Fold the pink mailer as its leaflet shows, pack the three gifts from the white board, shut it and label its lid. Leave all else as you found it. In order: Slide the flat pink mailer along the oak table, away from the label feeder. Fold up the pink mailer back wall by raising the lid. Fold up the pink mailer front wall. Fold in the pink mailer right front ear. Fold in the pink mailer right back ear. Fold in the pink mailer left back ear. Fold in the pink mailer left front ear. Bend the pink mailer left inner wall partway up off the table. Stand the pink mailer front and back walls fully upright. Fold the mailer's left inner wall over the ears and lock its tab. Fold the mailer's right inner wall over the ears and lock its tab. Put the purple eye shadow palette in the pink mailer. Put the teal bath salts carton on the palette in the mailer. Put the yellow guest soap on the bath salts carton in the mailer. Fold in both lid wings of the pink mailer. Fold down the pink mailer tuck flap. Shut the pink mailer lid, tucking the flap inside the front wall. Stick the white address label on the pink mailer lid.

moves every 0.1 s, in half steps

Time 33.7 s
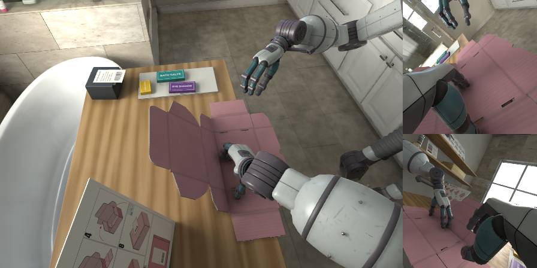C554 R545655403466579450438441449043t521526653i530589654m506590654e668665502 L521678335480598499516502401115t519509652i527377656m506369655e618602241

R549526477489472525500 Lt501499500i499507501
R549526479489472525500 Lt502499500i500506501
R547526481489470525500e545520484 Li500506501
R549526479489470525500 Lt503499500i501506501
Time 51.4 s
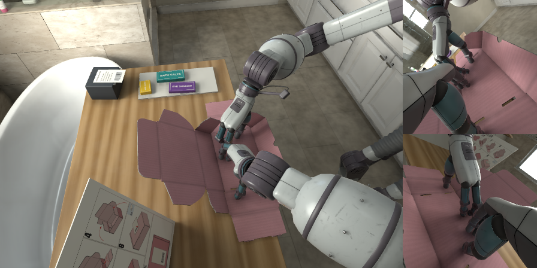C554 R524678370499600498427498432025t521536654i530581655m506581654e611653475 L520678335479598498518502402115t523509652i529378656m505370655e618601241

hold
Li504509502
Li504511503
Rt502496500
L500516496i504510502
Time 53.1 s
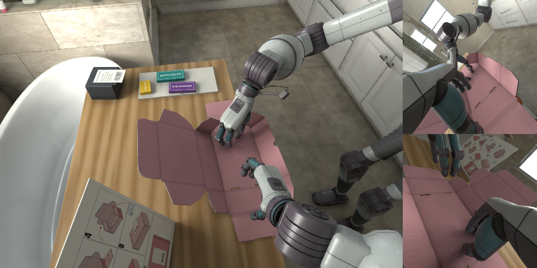C554 R524679370499600498427498432027t521534653i530581655m506581654e611653475 L532661311473594520501521402089t521499654i530391655m506387655e640601223

L490524461526516507500t500489500i500504500m500511500
L467536484526518507500t500490500i500504500m500505500
L456540500526518507500t500497500m500505500
L452540507524518507500t500497500
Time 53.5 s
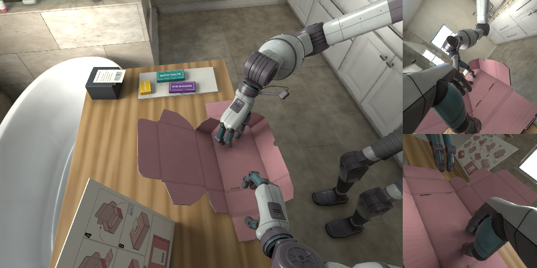C554 R524679370499600498427498432026t521534653i530581655m506581654e611653475 L528666307472587540488538408070t521487653i530398655m506397655e640612227

L448536503524516507500t500500499m500501500
L442526497524516507500t500492499i500506499m500503499e440538565
L439520489524516507500t500499500i500501500m500501500e434528572
L433510486520514507500e425526586
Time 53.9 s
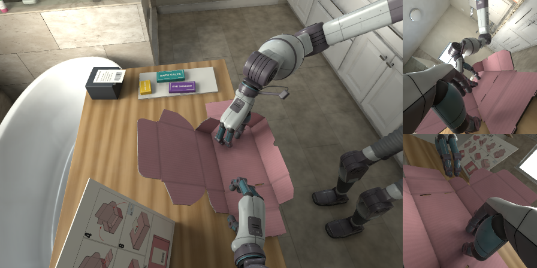C554 R524679370499600499427498432026t521534653i530581655m506581654e611653475 L518670307473577558474552419062t522483653i530402654m506400654e628620240

L431512488518512507500i500497500m500499500e418524600
L441512517510508505500t500501500e431512586
Rt501498501 L459514552e455508558
L497510556e504512502
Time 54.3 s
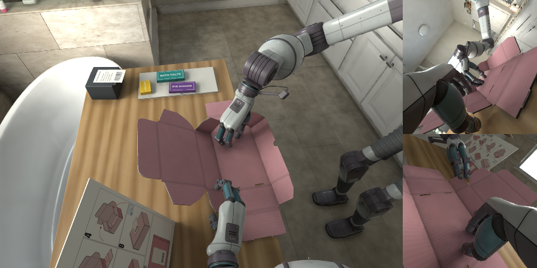C554 R524679370499600499427498432027t522534654i530581655m506581654e611652475 L507671311474570566467558426066t521486653i530399654m506399654e615624257

L540504530e549518453
L564492510e570514428
L561474511t500499500e564506435
Rt501498500 L544460531502498496500e547498453
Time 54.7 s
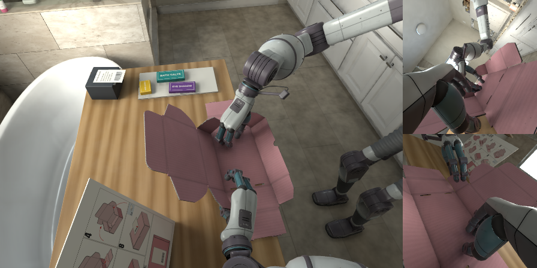C554 R524678369499600499427498432026t520534654i530581655m506581654e611653475 L517669316474571565468557424067t521486653i530399654m506399654e625626246

L527456548504494492500e532498468
L511462563507488488500e517502483
L496474568509482482500t500498500e508508496
L478496569509478478500
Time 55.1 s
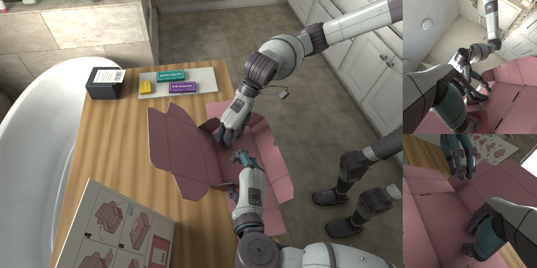C554 R524679370499600498427498432026t521535653i530581655m506581654e611653475 L521661327474571565478561424067t521487653i530399654m506399654e630626242

L462514564511476477500t500497500e492538534
Rt502498501 L451534551511476477500e487546545
L446546537509476478500
L457538520507482484500
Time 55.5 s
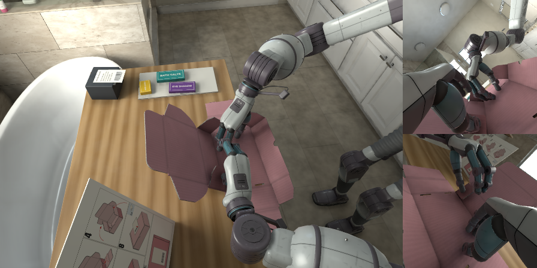C554 R524679370499600499427498432026t521535653i530581655m506581654e611653475 L513665338475571566501568427065t522484653i530399654m506399654e627633249

hold
Rt501498502 L506496492498504506500
L533474480493514516500
L544466462493522522500t500501500
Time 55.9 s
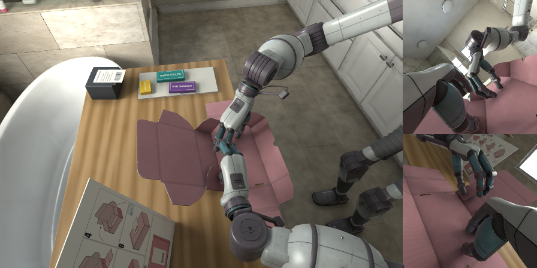C554 R524679370499600498427498432026t522535653i530581655m506581654e611653475 L514664338474571565499568426064t522483653i530399654m506399654e628633249

L547472445493526524500
Rt501498501 L557494441495512514500t500502500e549488447
L573514442500490500500e592496423
L591530445505474490500e625506415
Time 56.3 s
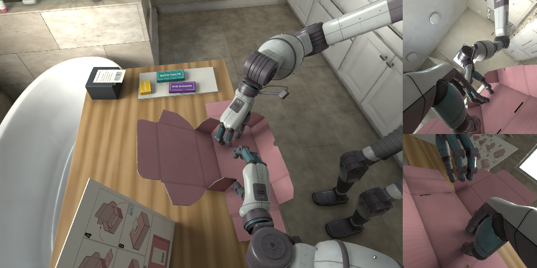C554 R524678370499600498427498432026t522535654i530581655m506581654e611653475 L526661327471571564488564424065t521485653i530399654m506399654e639630238

Rt501498500 L595528443507470488500e637504421
Rt501498500 L593528445507470490500e636496429
L591530449509470490500e634488437
L596528465509468490500e631482445
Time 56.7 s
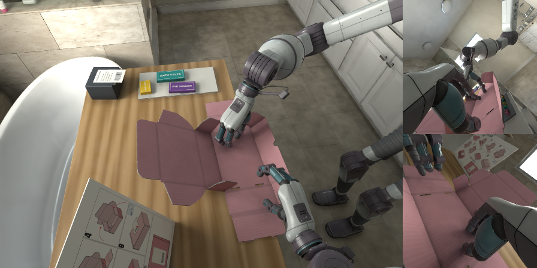C554 R524679370499600498427498432026t521535653i530581655m506581654e611653475 L545666316462570560509567427066t521485653i530399654m506399654e666630223

L601524486509468488500e627478453
L577518524507470488500e594496475
L537516562507470490500e550524503
L487508559504478494500e507540520
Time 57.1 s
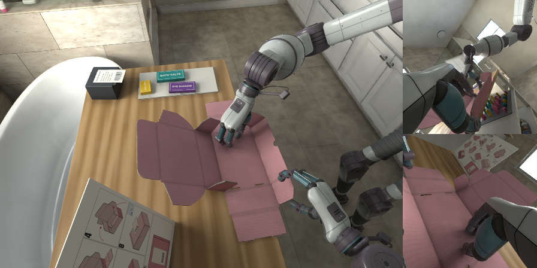C554 R524679370499600498427498432025t520535653i530581655m506581654e611653475 L560670319455571554529569434066t522485653i530399654m506399654e685629217

L451502521502490496500
Rt502498501 L434488494
L436472496
L443464517t499500500
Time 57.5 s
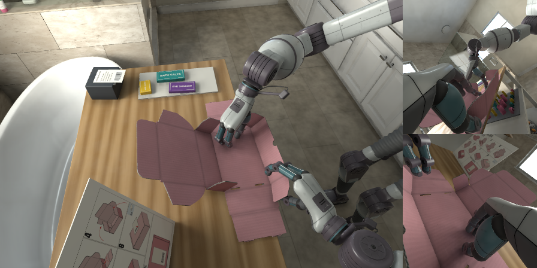C554 R524679370499600499427498432026t521534653i530581655m506581654e611653475 L551667322454571553534569436067t523486653i530399654m506399654e678632220

L446466533
L455474550e441490513
L465484558t498498500e443490513
L482498565e455496514
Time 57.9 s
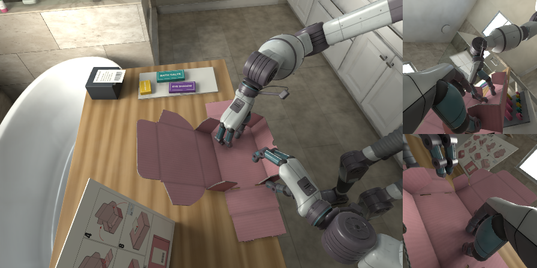C554 R524679370499600499427498432026t522535653i530581655m506581654e611652475 L542661331454571553533569436068t521487653i530399654m506399654e666630223

L500516568t499497500e469506514
L517528561e487514513
L527540552e501520512
L524532531e508518506
